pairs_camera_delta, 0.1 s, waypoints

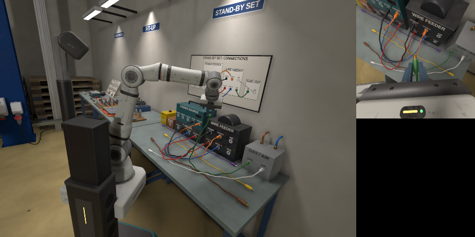R 181 -22 923, 6 70 71, 96 16 -24, 15. Base. Camera 616, 7 -95 -31

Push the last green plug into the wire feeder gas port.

position x=+72 y=+64 z=+12 rotation rx=-0.8 ry=+9.7 rz=+2.9 grip=-14 | base forward=+0 left=+0 turn_left=+0.0
